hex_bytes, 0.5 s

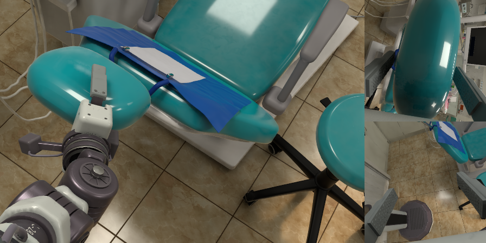R 574 428 26, -67 64 38, 52 4 86, 104. L -104 659 366, -10 46 88, 32 -82 47, 101. Camera 1772, 7 89 45, 100 -8 0

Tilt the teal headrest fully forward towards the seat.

8017FD7FF8018007FF0008047F27FF8007F87FF7DA
